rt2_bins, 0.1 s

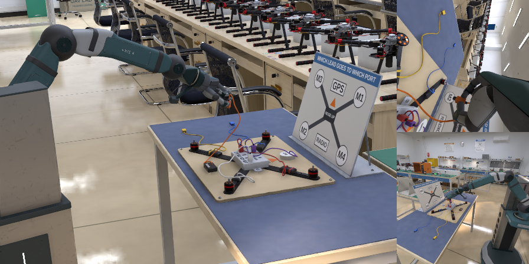R 53 -739 173, -52 -56 -65, 72 -69 1, 3, tips 18 33 107, 18 57 109, 6 46 62. Base. Camera -1620 274 705, 84 -45 -30, -48 -87 -6

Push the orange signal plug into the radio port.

0 128 128 128 128 128 128 255 128 128 128 128 128 128 128 128 128 146 128 121
